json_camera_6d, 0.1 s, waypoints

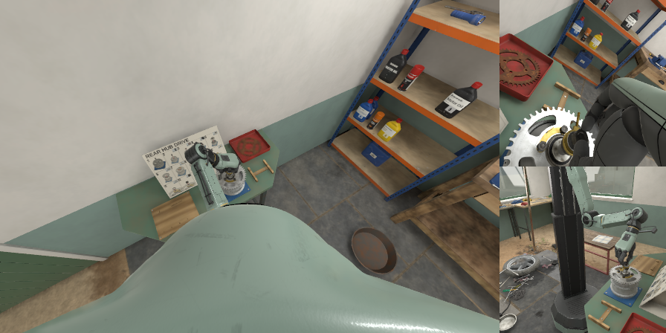R -105 18 921, 0 52 85, 93 -32 20, 7, tips 22 37 128, 24 73 131, 8 54 75, -13 52 68. Base. Head -3 58. Camera 992, 0 -53 -85
{"arm": {"position": [-0.105, 0.018, 0.921], "rotation": [-0.377, -0.789, 0.485, 0.926, -0.319, 0.201], "gripper": 0.007, "thumb": [0.022, 0.037, 0.128], "index": [0.024, 0.073, 0.131], "middle": [0.008, 0.054, 0.075], "ring": [-0.013, 0.052, 0.068]}, "base": [0.000, 0.000, 0.000], "head": [-0.055, 1.013]}

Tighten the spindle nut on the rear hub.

{"arm": {"position": [-0.105, 0.017, 0.922], "rotation": [-0.289, -0.810, 0.511, 0.957, -0.246, 0.152], "gripper": 0.000, "thumb": [0.023, 0.045, 0.126], "index": [0.025, 0.065, 0.126], "middle": [0.008, 0.054, 0.076], "ring": [-0.013, 0.052, 0.068]}, "base": [0.000, 0.000, 0.001], "head": [-0.050, 1.011]}
